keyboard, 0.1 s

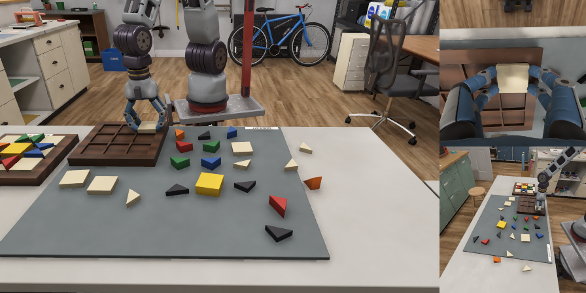R -224 392 813, 3 100 3, 100 -3 -1, 51, tips 18 -33 147, 18 34 146, -18 34 146, -18 -34 146. Camera 443, 0 50 86, 100 0 0

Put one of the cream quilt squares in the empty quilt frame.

> f1 j1 x15 thumb 0 -1 0 index 0 3 0 middle 0 3 0 ring 0 -3 0
